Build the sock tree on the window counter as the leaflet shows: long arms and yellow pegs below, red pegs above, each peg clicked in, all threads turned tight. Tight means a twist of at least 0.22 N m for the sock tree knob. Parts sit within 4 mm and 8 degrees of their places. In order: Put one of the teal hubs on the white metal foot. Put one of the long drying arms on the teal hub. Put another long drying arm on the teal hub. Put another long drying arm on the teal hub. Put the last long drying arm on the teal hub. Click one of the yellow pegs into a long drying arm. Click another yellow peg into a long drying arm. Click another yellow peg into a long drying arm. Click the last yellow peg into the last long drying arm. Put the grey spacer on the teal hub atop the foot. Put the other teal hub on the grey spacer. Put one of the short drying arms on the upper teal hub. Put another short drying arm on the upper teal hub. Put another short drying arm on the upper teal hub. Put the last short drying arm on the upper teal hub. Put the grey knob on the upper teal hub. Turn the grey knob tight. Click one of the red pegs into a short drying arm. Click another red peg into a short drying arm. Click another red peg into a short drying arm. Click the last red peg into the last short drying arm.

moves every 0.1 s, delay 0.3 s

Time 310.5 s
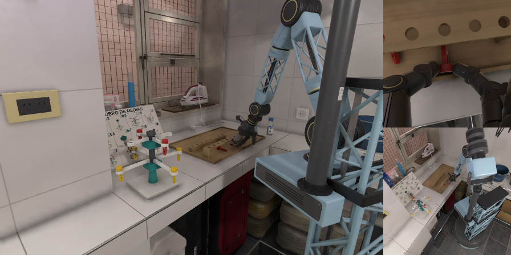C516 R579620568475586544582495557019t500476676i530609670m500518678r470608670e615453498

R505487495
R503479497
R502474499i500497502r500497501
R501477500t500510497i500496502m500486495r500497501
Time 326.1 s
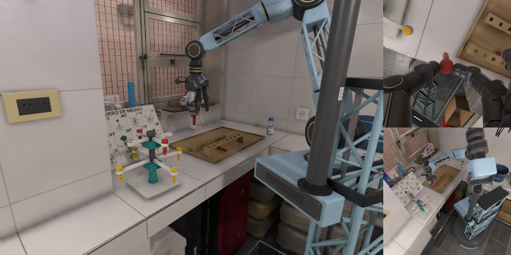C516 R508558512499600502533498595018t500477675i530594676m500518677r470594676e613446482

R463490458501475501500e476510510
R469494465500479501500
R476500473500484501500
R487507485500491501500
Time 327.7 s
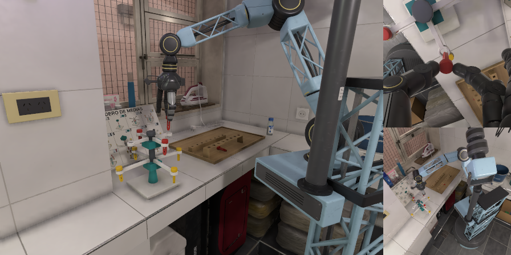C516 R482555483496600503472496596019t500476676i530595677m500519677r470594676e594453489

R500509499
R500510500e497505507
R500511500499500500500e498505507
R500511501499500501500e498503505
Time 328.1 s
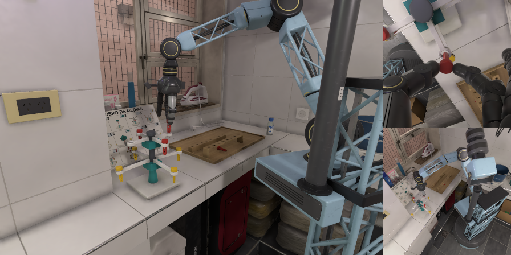C516 R482559483496600503472496596019t500476676i530595677m500519677r470594677e594454490

R500511499
R501511499
R500512500t500510497m500485494
R500512500t500509497m500487495
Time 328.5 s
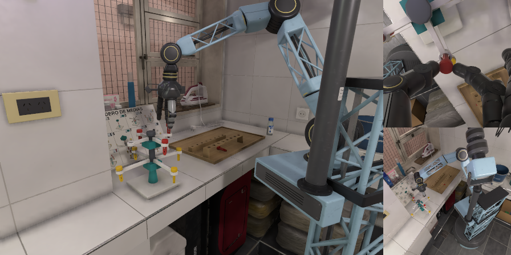C516 R482564483496600502472497596019t500476676i530595677m500519677r470594677e593456492

R500514500t500511497m500484494
R499514501t500512496m500482493
R500511500t500514495m500479491
R500508500t500516494m500476489
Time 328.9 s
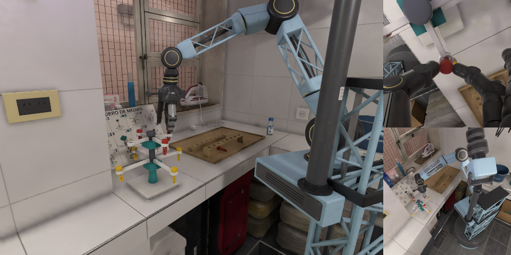C516 R482568483496600502472497596019t500476676i530595677m500518677r470594677e591456493

R500505500t500518493m500474488
hold
hold
Rt500517494
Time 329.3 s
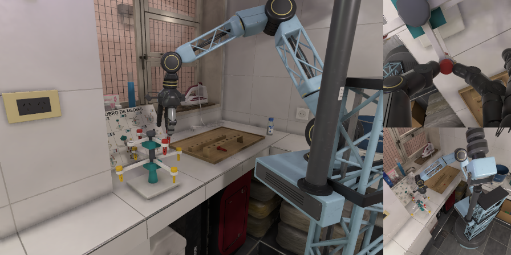C516 R481571483496600502472497596018t500477675i530595677m500518676r470594677e590457494

hold
hold
R500502500500500499500
R500500500499499498500
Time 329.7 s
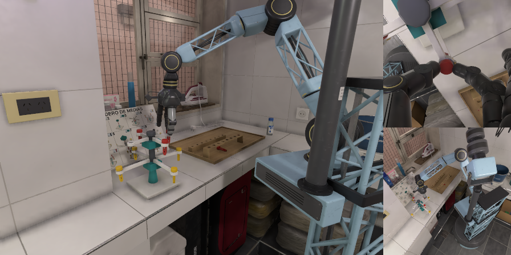C516 R481571483495600502472497596018t500477675i530595677m500518676r470594677e590457494

R499498500499498498500
R500497500
R500497500500499499500t500515495i500499500m500477490
R500498500t500510497m500485495r500499500
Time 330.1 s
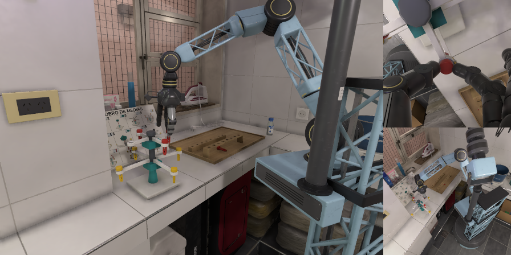C516 R481571483497600501471498596018t500477675i530595677m500518676r470594677e589458494

Rt500507498i500499500m500489496
hold
Rr500501500
Ri500501500
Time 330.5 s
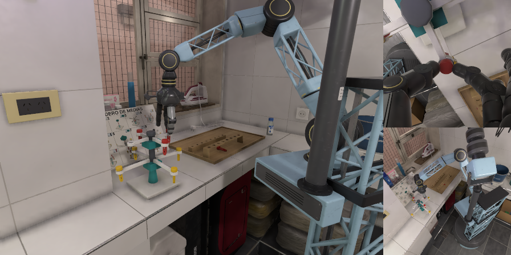C516 R481570483498600501470499595019t500476676i530594677m500518677r470594677e589458495

R500501500500500501500t500504499m500494498
R501502500499500502500t500501500i500499500m500499500r500499500
R501501501498500502500t500499500i500499500m500501500
hold
R500501500t500499500m500501500
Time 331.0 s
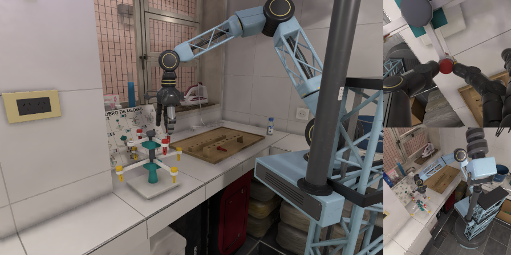C516 R481570483498600501470499595019t500476676i530595677m500519677r470595677e589458495

Rt500499500
R501497500t500495500i500502499m500505500r500502499
R501491500t500494499i500515492m500508500r500515492e503500501
R502482503500498499500t500496500i500520489m500507501r500517491
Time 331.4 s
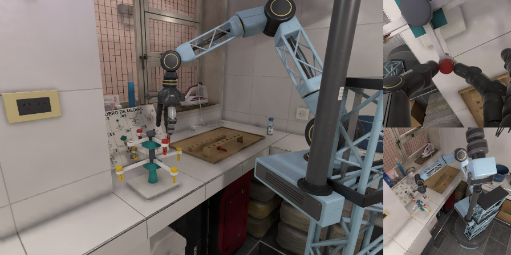C516 R481570483496600499470500595023t500474676i530593677m500520677r470593677e590458495

R505473509499494499500i500518490r500521488
R512476518497487497500t500498500i500515490m500502501r500518488
R521490531495479496500t500499500i500512491r500513490e515512528
R525504541492473495500i500510492m500501500r500508493e515521542
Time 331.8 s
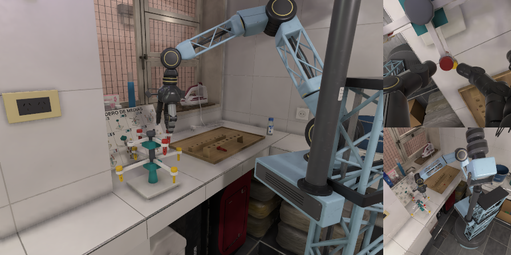C516 R482567483497600499469500595034t500470676i530605671m500527677r470604671e592458495

R528512545491470495500e515527547
R529513544491469496500r500503498e515531547
R529514544490469497500
R529515545489469497500i500501499
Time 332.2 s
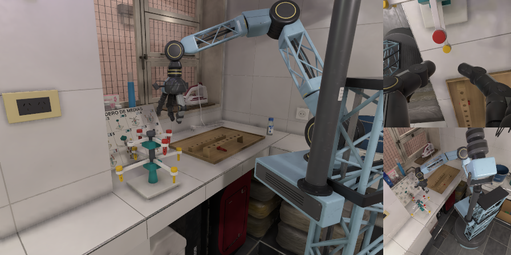C516 R489561495502600492443508582037t500469676i530621660m500529678r470622659e599461505

R529517544488469498500
R528518543488470499500e512542540
R528520544487470499500e511544538
R528522545487470500500e510545535
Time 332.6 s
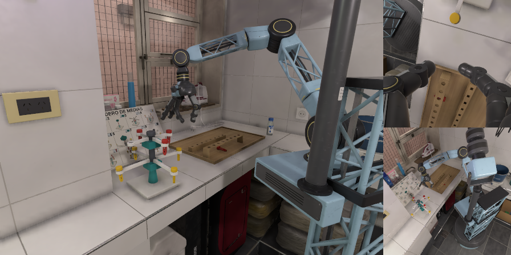C516 R502567514512597481413520546037t500469676i530624657m500529678r470625657e606475524

R528523544486471501500e510545532
R529525543485472502500e509546529
R528527544484472503500e508547526
R528528544484472504500e505548523
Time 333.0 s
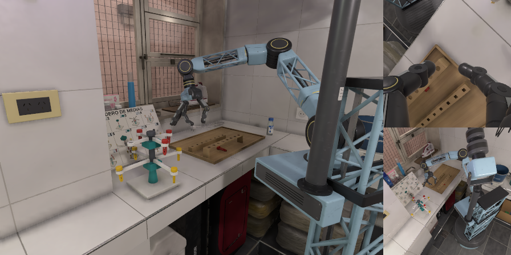C516 R514575532523593470403523499037t500469676i530625657m500529678r470625657e612493541

R528529544483473504500e503546519
R528529542483474505500e501546517
R526528540483476505500e499544514
R522526535486480505500e495531509
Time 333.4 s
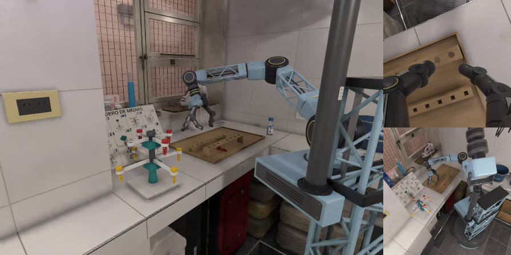C516 R527586551532586460412511455037t500469676i530625657m500529678r470625657e616513552

R517525527489484504500e491511502
R510521516493489502500e489499498
R504517507e491494497
R501511502500499500500e495495498
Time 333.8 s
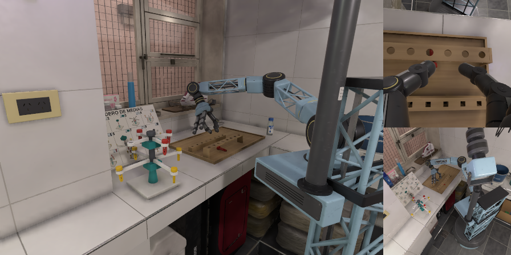C516 R539597568539578451432489427037t500469676i530625657m500529678r470625657e617531558

R500505500
hold
hold
hold
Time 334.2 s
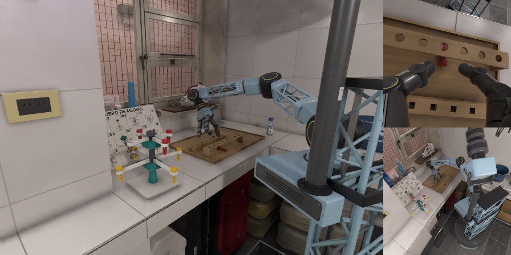C516 R542605572542575449440482422037t500469676i530625657m500529678r470625657e614531558

R500505500
R501512500e497497499
R501522500e491494498
R501528500e488491496
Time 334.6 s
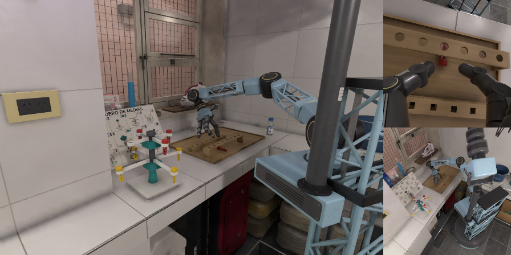C516 R542605572542575450440482422037t500469676i530625657m500529678r470625657e614531558

R503525498500500500500e490491496
R506518495e495488496
R507512493e501491498
R506511493t500502500m500498500e505497500
